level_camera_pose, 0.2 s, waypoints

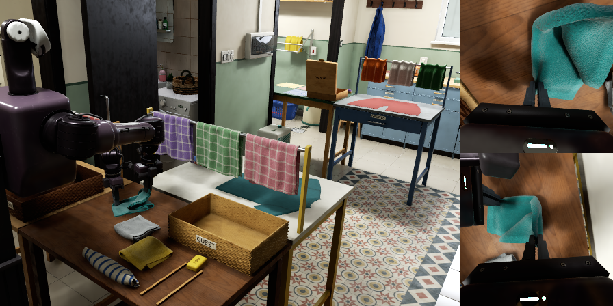R -326 752 1588, -8 99 6, 76 2 65, 5. L -465 822 1592, 6 99 -9, 53 -11 -84, 5. Base. Camera 839, 1 34 94, 100 -3 0
R418688647492599506576502565005 L384705648506599491553489416005 B500500500

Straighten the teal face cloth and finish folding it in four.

R418688647492600506576502565004 L384705648506599491552490415005
